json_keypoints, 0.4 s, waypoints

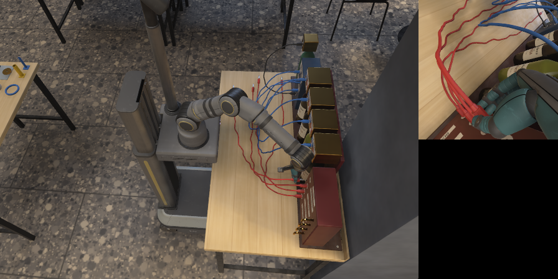R 509 -213 248, 13 -42 -90, 0 90 -43, 10, tips 13 26 104, 17 48 106, 4 49 104. Base. Camera 270 -793 1476, -9 52 -85, 100 8 -5
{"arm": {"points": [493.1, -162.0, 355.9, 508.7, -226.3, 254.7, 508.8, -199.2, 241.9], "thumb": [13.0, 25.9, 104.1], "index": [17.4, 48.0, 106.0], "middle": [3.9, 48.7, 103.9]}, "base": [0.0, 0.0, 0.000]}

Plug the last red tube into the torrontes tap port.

{"arm": {"points": [509.8, -161.3, 355.2, 532.5, -220.8, 253.0, 532.5, -202.7, 244.5], "thumb": [13.0, 39.9, 100.1], "index": [16.8, 36.7, 101.8], "middle": [3.9, 47.2, 103.5]}}
